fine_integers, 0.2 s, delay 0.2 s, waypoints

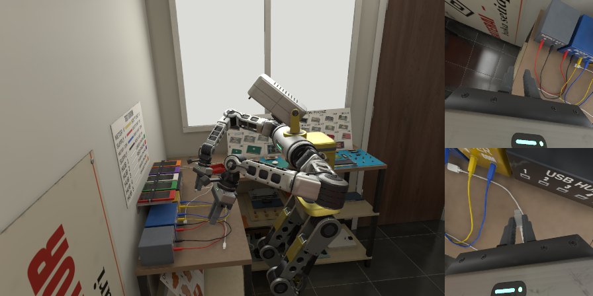R 507 -129 63, 32 21 -92, 54 -84 0, 15. L 447 370 205, 43 6 -90, 14 -99 0, 21. Base. Camera 448 1152 740, -6 -94 -34, -99 8 -6
50720,-12893,6297,-28599,-8314,-5694,1459,44659,37022,20529,-30289,-2162,-6894,2057,0,0,0

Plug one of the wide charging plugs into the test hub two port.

52251,-13751,6466,-29981,-4265,-6070,0,44728,36986,20557,-30286,-2159,-6894,2057,-26,-3,-1
